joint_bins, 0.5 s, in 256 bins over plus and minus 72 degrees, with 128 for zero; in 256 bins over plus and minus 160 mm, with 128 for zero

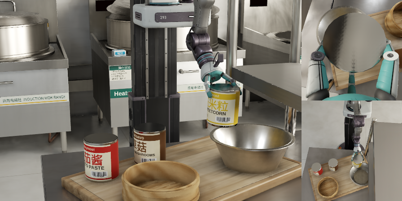R joints -10 81 113 -58 122, 489 74 217, 69 12 -71, -23 -90 -37, 105, tips 0 -57 127, 56 32 123, -48 28 123. Torso joints 939. Camera 1892 -513 600, -94 24 -25, 25 97 -1

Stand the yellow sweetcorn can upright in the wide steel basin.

125 153 63 169 133 192 128 128 128 128 128 128 128 128 128 128
